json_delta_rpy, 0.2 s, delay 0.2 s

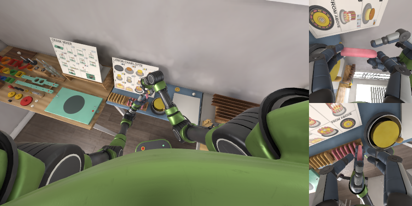R 528 -13 207, 0 0 -100, -62 -78 0, 32, tips 0 -25 145, 12 24 146, -12 24 146. L 516 1 170, 65 -76 -1, 1 0 100, 79, tips 0 48 145, 12 -47 147, -12 -49 147. Base. Camera 94 -8 933, 41 -6 -91, -14 -99 0

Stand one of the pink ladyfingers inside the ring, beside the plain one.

{"left": {"grip": 0.51}}
